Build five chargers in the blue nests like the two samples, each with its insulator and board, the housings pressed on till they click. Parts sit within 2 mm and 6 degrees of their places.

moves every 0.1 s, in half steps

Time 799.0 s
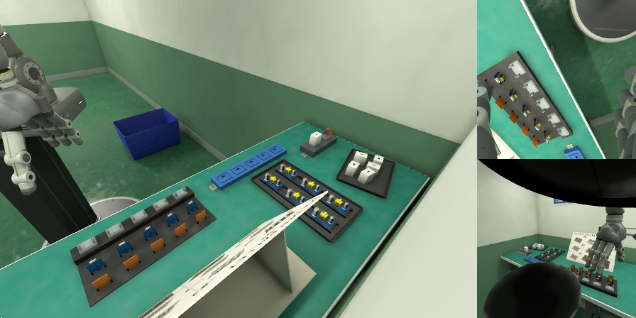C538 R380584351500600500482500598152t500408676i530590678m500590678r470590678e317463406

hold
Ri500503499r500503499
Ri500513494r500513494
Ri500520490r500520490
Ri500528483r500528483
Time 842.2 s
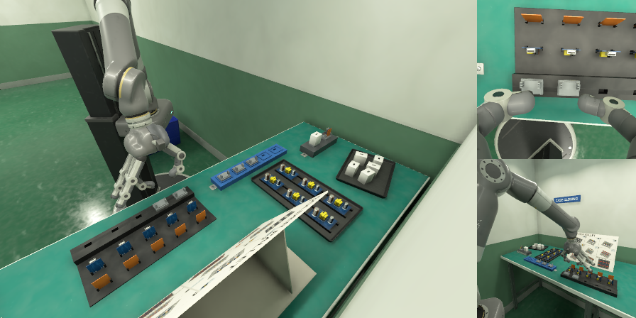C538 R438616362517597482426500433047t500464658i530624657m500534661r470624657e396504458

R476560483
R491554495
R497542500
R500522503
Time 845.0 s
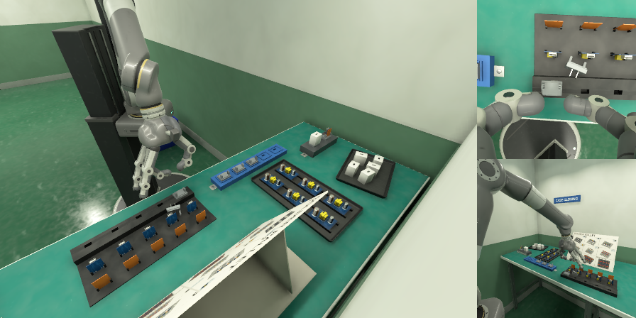C538 R450611372517597481426499433019t500475657i530605672m500518658r470604672e397502464

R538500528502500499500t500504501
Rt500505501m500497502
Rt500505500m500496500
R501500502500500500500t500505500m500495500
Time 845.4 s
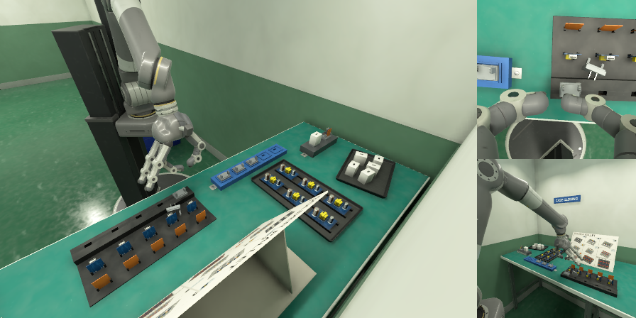C538 R455611375517597481425500433011t500480658i530624658m500514660r470624658e397502465

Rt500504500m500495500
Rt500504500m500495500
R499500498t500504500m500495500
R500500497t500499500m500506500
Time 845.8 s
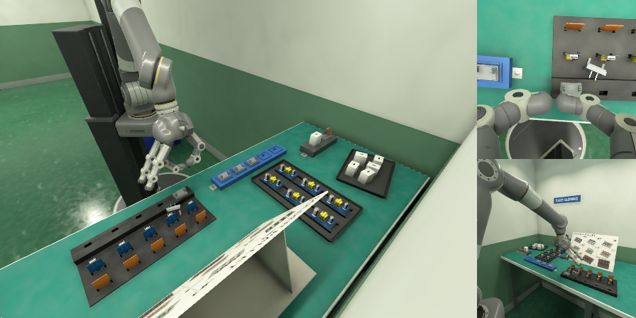C538 R455611375517597481425500433001t500484658i530624657m500508660r470624657e397502465

R508500481499500498500t500490500m500515500
R519500459496500498500t500482500m500523500
R529502441493500498500t500481501m500520500
R537506427492498496500
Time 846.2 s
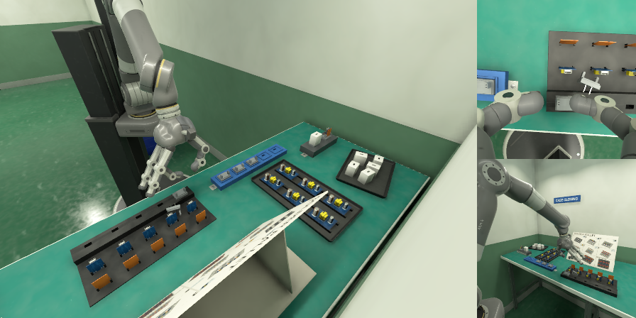C538 R459611367518596478425499433034t500470658i530624657m500528660r470624657e401505460

R538522423491498495500
R537542424489500493500
R526556446489500493500t500499500
R514564473491500495500t500500499
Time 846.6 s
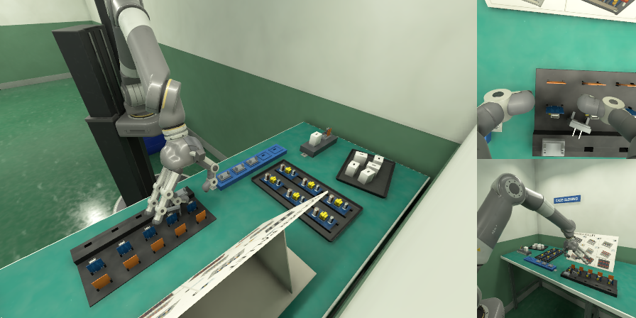C538 R466620352521594473426497433047t500463659i530624657m500534660r470624657e408512448

R504558492493500495500
R502548499
R498528501
hold
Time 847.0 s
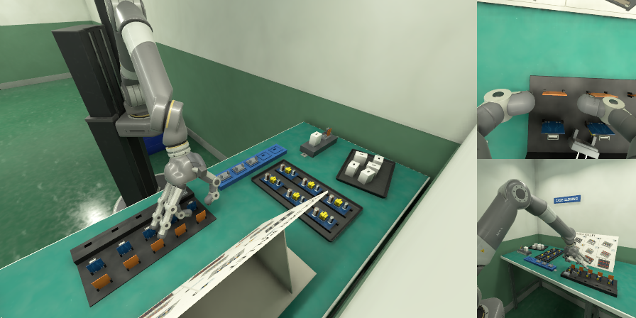C538 R467630350523593471426497433047t500464658i530624657m500534660r470624657e410515445

hold
R500500500
hold
hold
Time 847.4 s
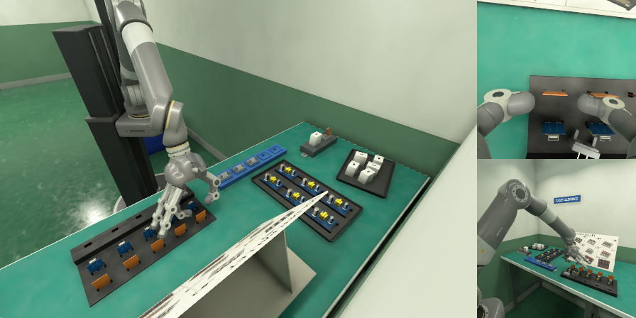C538 R467630350523593470426497433047t500464658i530624657m500534660r470624657e410515445

R500508500t500504500m500495500
R502516499
R502520499m500495500
R500516500t500506500m500495500
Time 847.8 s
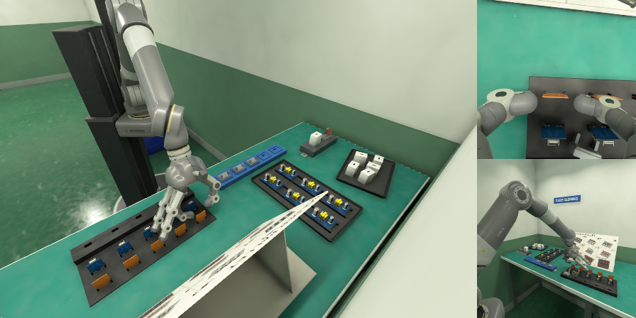C538 R467633350523593470426497433039t500467658i530624657m500529660r470624657e411516444

R500510500m500495500
Rt500505500m500495500
Rm500495500
Rt500503500m500495500
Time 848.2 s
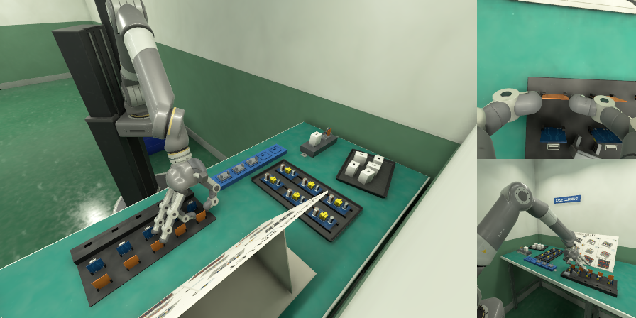C538 R467634350523593470426497433028t500472658i530624657m500524660r470624657e411516443

Rt500503500m500495500
Rt500504500m500495500
Rt500500499m500499499
R500502500t500501498i500496504m500496497r500496503
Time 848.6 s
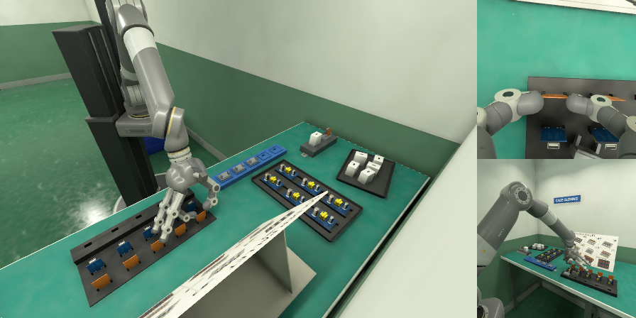C538 R467634350523593470426497433025t500473658i530624657m500521660r470624657e411516443

R500498500t500502498i500493506m500495497r500493506
R500478500t500503499m500494498r500493506
R501452502i500492506r500492506
R503434507497500500500i500492506r500492506
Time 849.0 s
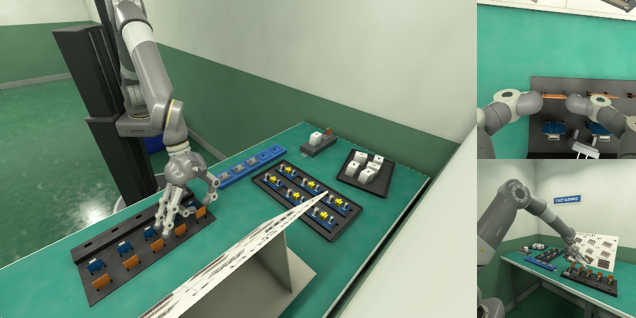C538 R467627350524592470426497433024t500473658i530616664m500520660r470615665e410514445

R507430518i500492506r500492506e483474537
R518450552497502502500t500504498i500492505r500492505e489472550
R530478586495502504500i500494504r500494504
R541494606495502504500i500495503
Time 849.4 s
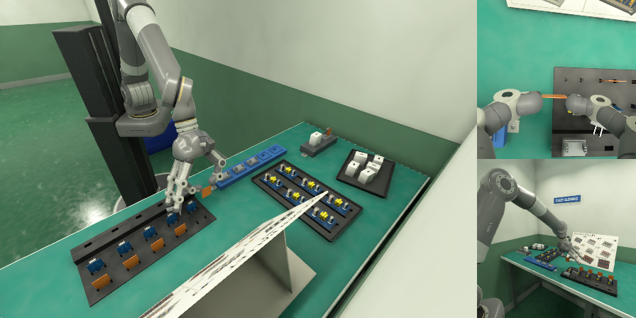C538 R472618364522592467425494434024t500473658i530607670m500520660r470607670e408508457

R541498606495504504500i500495503r500496502
R537502598495504504500
R534502591495502504500
R528504577497502502500i500498501r500497502
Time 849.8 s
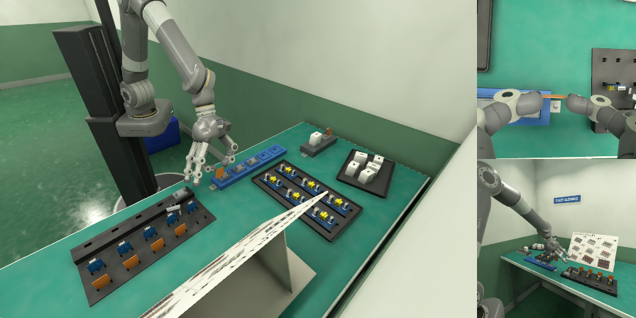C538 R480618385520591463424490436024t500473658i530603673m500520660r470603672e409504471

R523506564
R518512545
R511516527
R506512513i500498501r500500499
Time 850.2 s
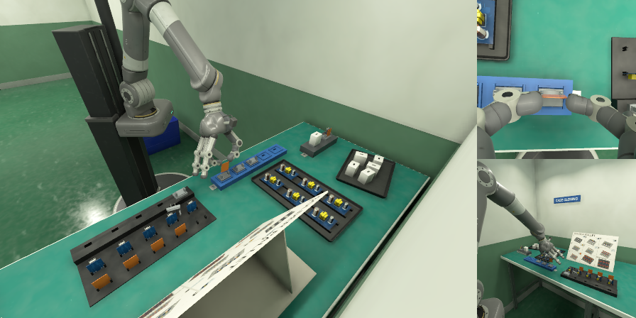C538 R484621394519591462424489436024t500473658i530602673m500520660r470601674e410503475

hold
hold
Rr500499500
R500500500
R497504500496500498500
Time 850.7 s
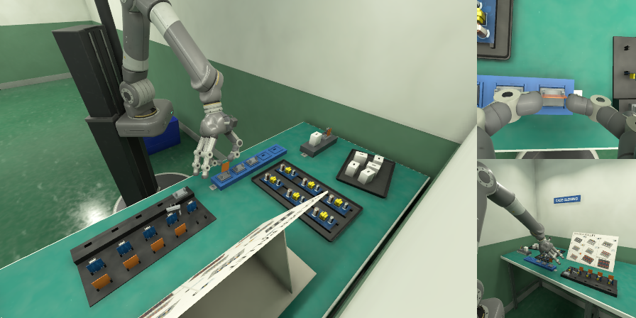C538 R484621394519591463424490436024t500473658i530600674m500520660r470600673e410503475

R497506500493500495500
R498506501495500497500
R498506501
R500508500
